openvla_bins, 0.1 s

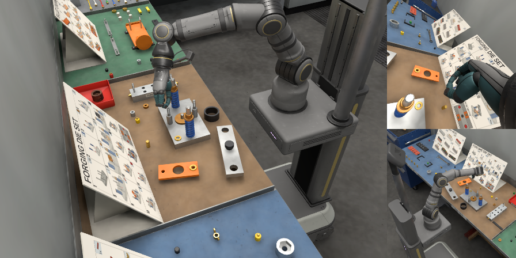R -82 -69 1019, 17 80 57, -37 59 -72, 0, tips 15 32 91, 16 43 92, 5 37 62. Base. Camera 825, -5 -73 -69

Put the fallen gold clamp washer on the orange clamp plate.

130 131 133 128 115 122 44 128 125 128 128 132 128 128 128 128 128 128 128
